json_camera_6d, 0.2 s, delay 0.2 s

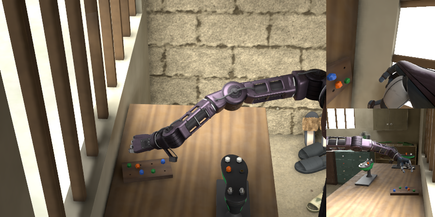R -91 147 2017, -22 10 97, -95 19 -23, 28, tips 12 12 104, 13 67 105, 6 37 62, -8 34 55, -18 33 50. Base. Camera 1451, -3 -81 -59
{"arm": {"position": [-0.091, 0.147, 2.017], "rotation": [0.212, 0.976, -0.050, -0.953, 0.195, -0.230], "gripper": 0.028, "thumb": [0.012, 0.012, 0.104], "index": [0.013, 0.067, 0.105], "middle": [0.006, 0.037, 0.062], "ring": [-0.008, 0.034, 0.055], "little": [-0.018, 0.033, 0.050]}, "base": [0.000, 0.000, 0.000]}

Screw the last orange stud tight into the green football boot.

{"arm": {"position": [-0.090, 0.182, 2.042], "rotation": [0.212, 0.976, -0.049, -0.954, 0.195, -0.230], "gripper": 0.028, "thumb": [0.012, 0.012, 0.104], "index": [0.013, 0.067, 0.105], "middle": [0.006, 0.037, 0.062], "ring": [-0.008, 0.035, 0.055], "little": [-0.018, 0.033, 0.049]}, "base": [0.000, 0.000, 0.000]}
